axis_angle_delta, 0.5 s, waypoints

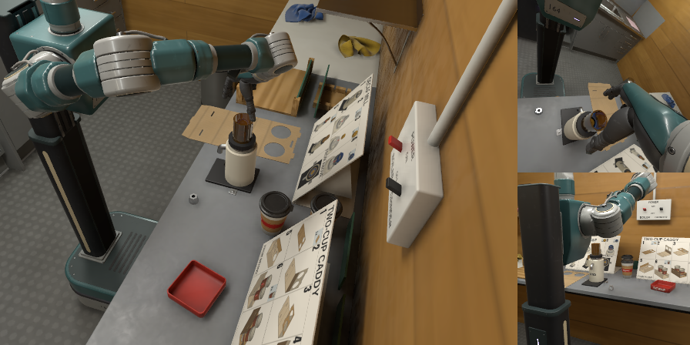R 483 45 315, -1 -1 -100, -78 63 0, 96, tips 15 -12 123, 23 106 124, 6 106 125, -10 40 66, -21 39 60. Base. Camera 690 -745 912, -12 68 -72, 96 25 8

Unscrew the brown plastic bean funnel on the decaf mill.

position: -0.8 2.1 -0.2; rotation: 0.01 -0.01 -1.00 41.0; thumb: 0.0 0.0 0.0; index: -0.1 0.0 0.0; middle: 0.0 0.0 0.0; little: 0.0 0.0 0.0
base: 0.0 0.0 0.0
